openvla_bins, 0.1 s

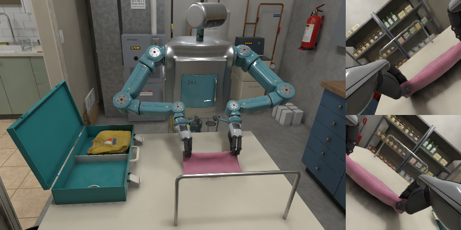R 71 178 1037, 11 99 9, 8 9 -99, 0, tips 14 36 125, 18 52 125, 4 50 125. L 277 171 1052, -7 100 7, -8 -8 99, 2, tips 15 -37 124, 21 -54 125, 4 -53 126. Base. Camera 1477, 1 -89 -45

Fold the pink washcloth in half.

128 129 134 133 128 128 1 128 128 128 128 128 128 128 128 128 128 130 134 132 128 128 1 128 128 128 128 128 128 128 128 128 128 128 128
